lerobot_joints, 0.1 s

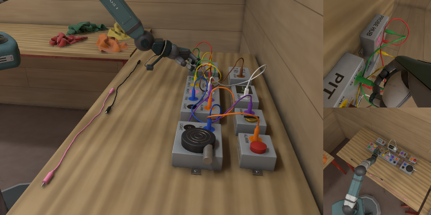R joints 31 59 85 -32 -72, 693 -416 87, 28 -84 -47, 95 31 0, 0, tips 17 38 106, 20 52 108, 7 43 66. Torso joints 681. Base. Camera -84 -1176 481, 55 70 -46, 79 -61 0
{"j1.pos": 31.3, "j2.pos": 58.6, "j3.pos": 84.8, "j4.pos": -31.5, "j5.pos": -72.1, "grip.pos": 0, "thumb_x.pos": 16.7, "thumb_y.pos": 37.7, "thumb_z.pos": 105.8, "index_x.pos": 19.6, "index_y.pos": 51.5, "index_z.pos": 107.8, "middle_x.pos": 6.5, "middle_y.pos": 43.5, "middle_z.pos": 65.7, "t1.pos": 681.4, "forward.pos": 0.0, "left.pos": 0.0, "turn_left.pos": 0.0}

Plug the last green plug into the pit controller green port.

{"j1.pos": 31.4, "j2.pos": 59.6, "j3.pos": 84.1, "j4.pos": -31.5, "j5.pos": -72.2, "grip.pos": 0, "thumb_x.pos": 19.2, "thumb_y.pos": 51.0, "thumb_z.pos": 98.4, "index_x.pos": 22.0, "index_y.pos": 37.9, "index_z.pos": 98.7, "middle_x.pos": 6.5, "middle_y.pos": 44.0, "middle_z.pos": 63.7, "t1.pos": 681.0, "forward.pos": -0.2, "left.pos": 0.0, "turn_left.pos": 0.0}
